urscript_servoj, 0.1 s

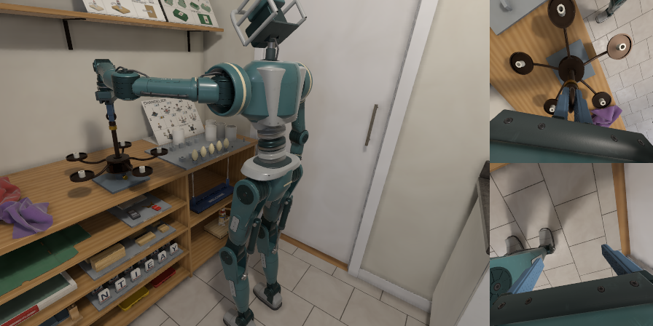R joints 1 27 -84 35 -155 9 60, 83 -329 482, 0 0 -100, 0 -100 0, 110. L joints 92 52 -86 66 -90 96 68, 548 409 1108, 0 -1 -100, -81 58 0, 11. Torso joints 500. Base. Camera -626 871 1421, 60 -69 -41, -74 -67 5
servoj([0.0222, 0.4641, -1.4603, 0.6047, -2.7118, 0.1626, 1.0433]) # right
rq_move(0) # right
servoj([1.6113, 0.9136, -1.5018, 1.1507, -1.5795, 1.6742, 1.1876]) # left
rq_move(230) # left
set_torso([0.500])
set_base([0.000, 0.000, 0.0000])

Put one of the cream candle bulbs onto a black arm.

servoj([0.0231, 0.4657, -1.4621, 0.6083, -2.7100, 0.1648, 1.0430]) # right
servoj([1.6046, 0.9123, -1.4991, 1.1527, -1.5893, 1.6637, 0.6977]) # left
rq_move(231) # left
set_base([0.000, 0.000, -0.0002])
